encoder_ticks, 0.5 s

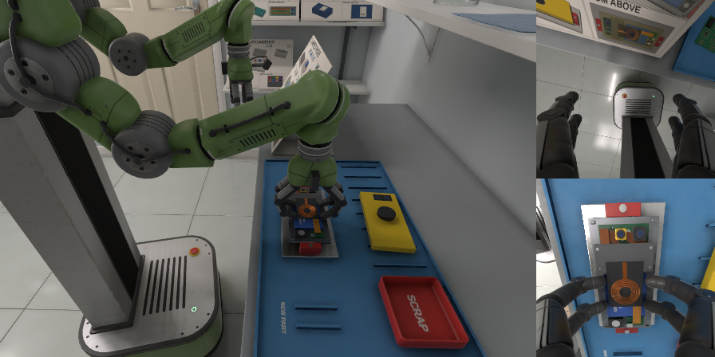R joints 10 -9 38 83 122 145 124, 461 -267 40, 0 0 -100, 98 -22 0, 48, tips 19 -32 132, 18 32 131, -18 32 131, -18 -33 132. L joints -15 -44 81 80 111 158 -144, 372 122 125, 0 0 -100, 0 -100 0, 126, tips 18 74 147, 18 -74 147, -18 -74 147, -18 74 147. Torso joints 662. Base. Camera 288 -692 465, 16 79 -59, 98 -20 0
2164,1951,2476,2988,3434,3702,3463,48,19,-32,132,18,32,131,-18,32,131,-18,-33,132,1882,1542,2969,2956,3316,3843,410,126,18,74,147,18,-74,147,-18,-74,147,-18,74,147,662,0,0,2048

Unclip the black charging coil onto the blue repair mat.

2164,1952,2476,2988,3435,3702,3463,25,19,-28,131,18,26,131,-18,29,131,-18,-33,130,1882,1543,2969,2956,3316,3843,410,126,18,74,147,18,-74,147,-18,-74,147,-18,74,147,662,0,0,2048
